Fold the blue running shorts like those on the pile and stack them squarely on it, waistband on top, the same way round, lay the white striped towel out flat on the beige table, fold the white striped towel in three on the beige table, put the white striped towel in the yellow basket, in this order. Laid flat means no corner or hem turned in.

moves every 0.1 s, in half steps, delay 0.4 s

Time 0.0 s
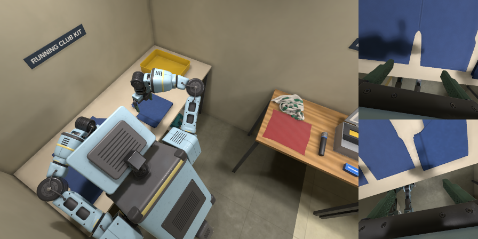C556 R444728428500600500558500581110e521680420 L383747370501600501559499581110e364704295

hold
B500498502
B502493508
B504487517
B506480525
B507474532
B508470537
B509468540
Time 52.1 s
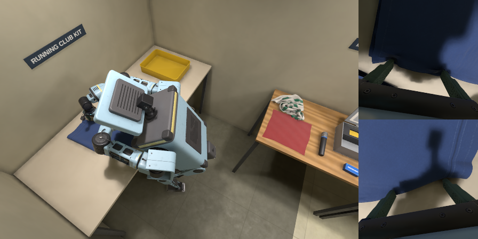C556 R337800447500600500401500512110e401734489 L404800436500600500402500522109e393728362

Le499508496
Le497524497
Re499494498 Le496532495
Le497534493
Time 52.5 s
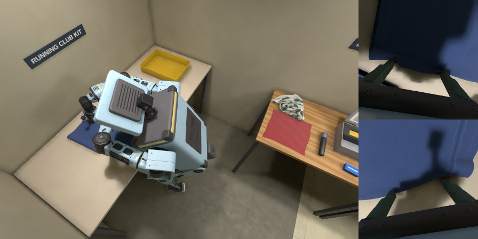C556 R337800448501600499401501511110e401734489 L404800437500600500402500522109e393728362

R499486503 L501488508e501528504
R500474506502500499496 L505474517500500500496e505512513
R506452510501504502500 L503454507500504500500
R516436513501510502493 L493438481500510500496
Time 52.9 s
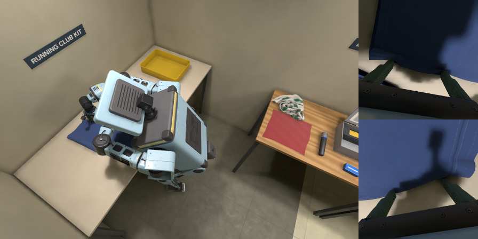C556 R337799448501600499401501511110e401733489 L404799437500600500402500522109e392734361

R522448511503514501500 L479448459500512500500
R523474504502512499500 L466474447499510498500
R522494502500510500500 L454494439499506498500
R522500500500510500496 L447498437500504500496
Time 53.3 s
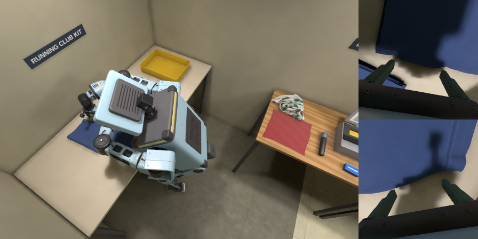C556 R338792449500600500401500514103e402730490 L404792438500600500403500524103e393734362

R523498499500510500500 L440498431500504500500
R525498497500508500500 L438498428498504501500
R524498495500508500500e510488513 L437500430498504501500
R525500492500510500496 L439500434500506500496
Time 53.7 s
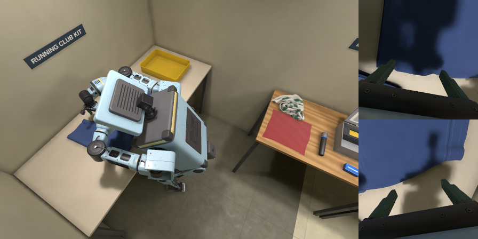C556 R343787451500600501403499522099e405726495 L396787426500600501405500530099e389730351

R529500491499510498500 L440500436
R530502490499508498500 L444500441499504498500
R536500488500508500500 L450500451497504499500
R545502482500508500497 L455502458498504501496
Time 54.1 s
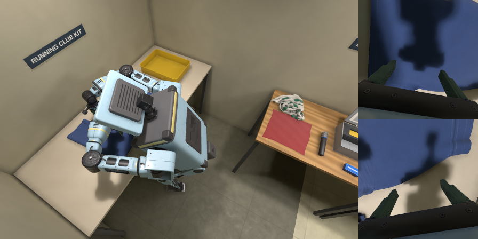C556 R348786450499600501404499529095e407725499 L382787411500600500406500534095e387730336

R556506473500506500500 L460506464500504500500
R567510464500506500500 L461510466500506500500
R571512463500506500500e505498507 L463512472
R567512464499504498500e504492505 L470512480500504500500
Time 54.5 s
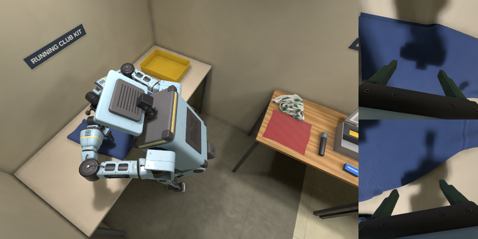C556 R357787446500600501407499536092e409724502 L369787398500600500407500537091e387731323

R558510468499504498500 L477510486
R545508473499504498497 L483508490
R528506484 L491506495
R510502494 L497502499501502502500
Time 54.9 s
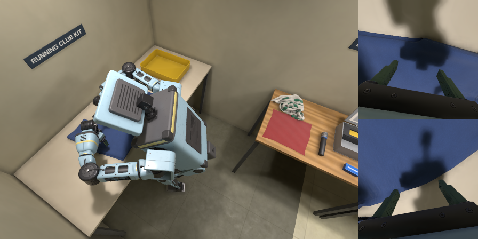C556 R372789438499600501408499540092e411723504 L361789392501600500409501540091e387732319

hold
R500500500 L500500500500500500500
hold
hold
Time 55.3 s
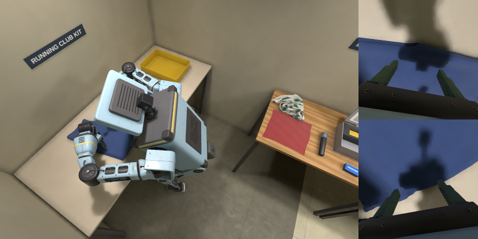C556 R379790435500600501409500542089e410724504 L359790391500600500409500541091e387733319

R500510500 L500508500
R500520500 L500520500
R499530498 L501530502
R497534499498500501500 L501534502
R497530499 L500530500
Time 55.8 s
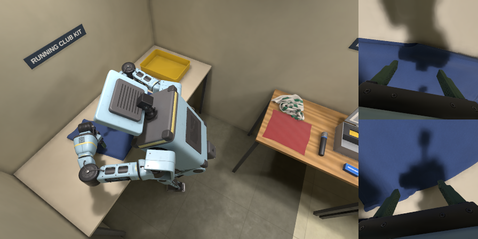C556 R379790435500600501409500542089e410724504 L359790391500600500409500541091e387733319

R500520500 L500520500498500501500
L500510500
R500502500
hold
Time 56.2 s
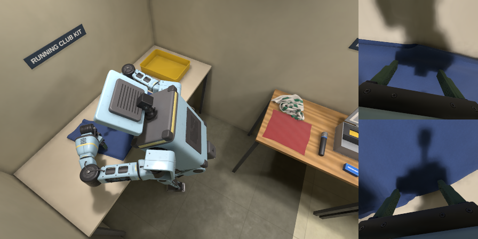C556 R378797434500600500409500542089e410727503 L359797391500600500409500541091e387736319

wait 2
R500502500 L500502500
R500506500 L500506500
R500508500 L500508500
R500508500 L500508500
R500508500 L500508500500500500497
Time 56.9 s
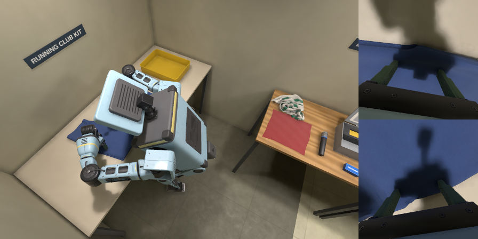C556 R378799434500600500409500542089e409729503 L359799391500600499409500541091e387737320

R502508499 L500508500500500500508
R500508500 L500506500
R500510500 L500508500
L500508500
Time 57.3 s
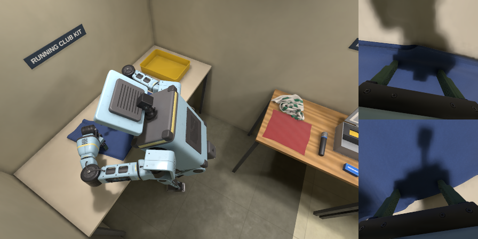C556 R378800434500600500409500542089e409729503 L359800391500600499409500541091e387738320

L500508500
hold
hold
R500506500
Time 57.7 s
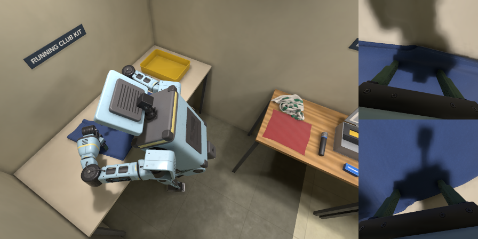C556 R378801434500600500409500542089e409730503 L359801391500600499409500541089e387739320

R500506500500498500492 L500508500499500498491
R500508500
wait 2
R501508502502500499490 L500508500500500500490
hold
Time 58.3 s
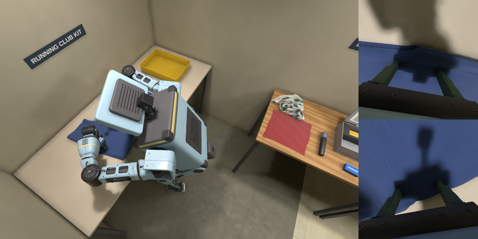C556 R378801434500600500409500541081e409730503 L359801391500600499409500541081e387739320

hold
R498508501500500500500
R500508500500500500492 L499508498499500498492
hold
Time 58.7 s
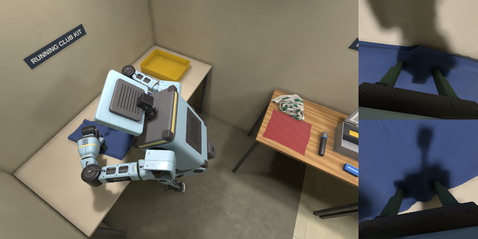C556 R379801434500600500409500541071e409730503 L359801391500600499409500541071e387739320

R499508503500500500497 L500508500500500500497
hold
R501508502502500499493 L499508498500500500493
hold
hold
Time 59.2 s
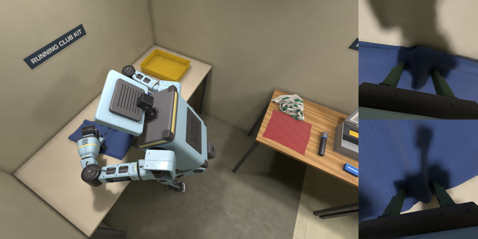C556 R378801434500600500409500541061e409730503 L359801391500600500409500541061e387739320

R499508503500500500500
R499508503500500500490 L500508500499500498490
hold
hold
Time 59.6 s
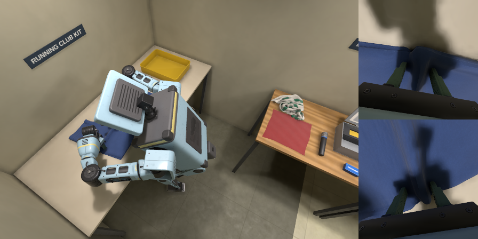C556 R379801434500600500409500541054e409730503 L359801391500600500409500541054e387739320

hold
R501508502500500500490 L499508498500500500490
hold
hold
hold
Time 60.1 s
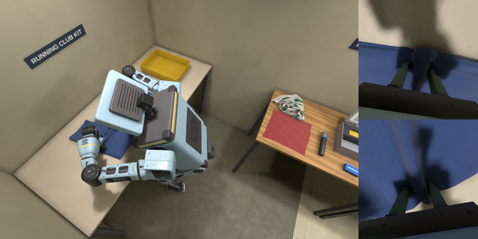C556 R378801434499600500409500541045e409730503 L359801391500600500409500541045e387739320

R500508500502500499490 L501508497499500498492
hold
L499508498500500500497
hold
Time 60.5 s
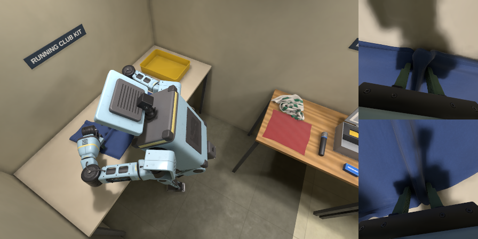C556 R378801434499600500409499541036e409730503 L359801391500600500409500541035e387739320

R501508502499500498492 L500510500498500501492
hold
R499508503 L499508498499500498500
hold
